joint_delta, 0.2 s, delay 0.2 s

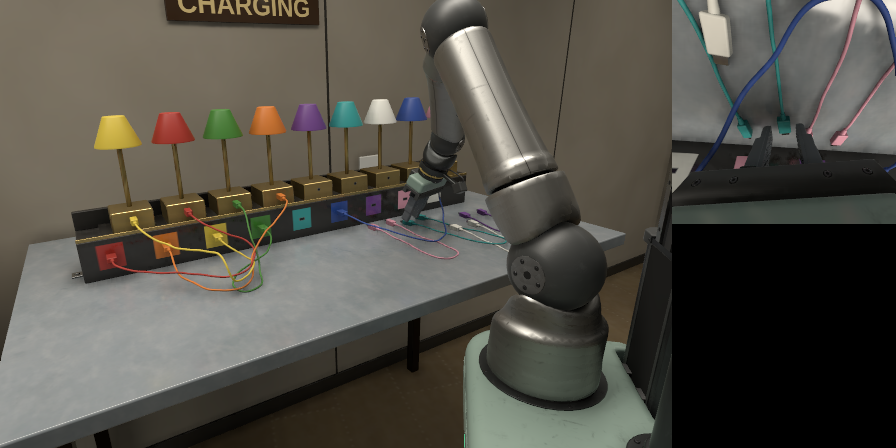R joints 46 32 -35 105 58 42 -86, 271 -525 29, 37 -21 -91, 50 86 0, 31. Torso joints 384. Base. Camera 177 584 377, 24 -92 -32, -97 -25 -3

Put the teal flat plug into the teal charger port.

R507509510503513491487500
